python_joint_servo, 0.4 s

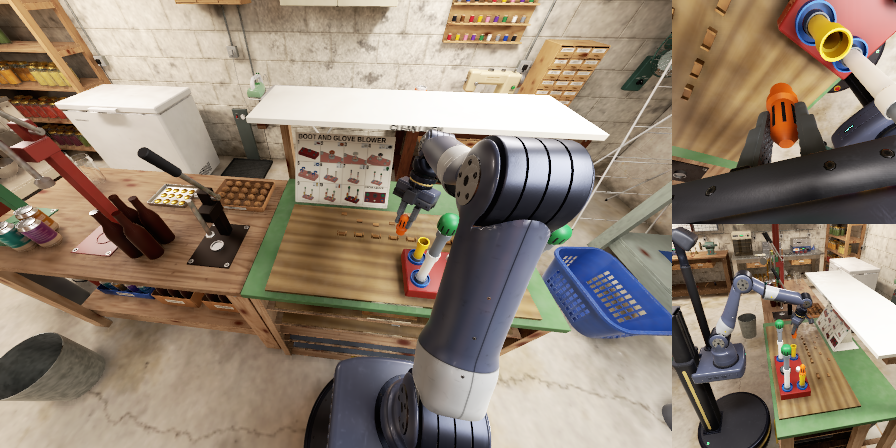R joints 3 34 72 9 88 33, 504 13 214, -23 16 -96, -60 -80 1, 25. Torso joints 518. Base. Camera 20 162 703, 68 8 -73, 11 -99 0
arm.servo_j([0.047, 0.599, 1.252, 0.153, 1.535, 0.574])
arm.gripper.move(0.025)
torso.move(0.518)
base.move(0.000, 0.000, 0.000)

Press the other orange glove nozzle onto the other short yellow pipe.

arm.servo_j([0.179, 0.552, 1.294, 0.092, 1.538, 0.339])
arm.gripper.move(0.000)
